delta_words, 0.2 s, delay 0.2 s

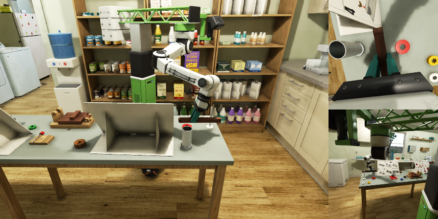R 158 492 916, -34 94 -1, 0 1 100, 23. Base. Camera 601, 0 43 90, 100 1 0

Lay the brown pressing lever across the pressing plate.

R right 1 up 88 away 22 tipaway 0 close 23 B500500500
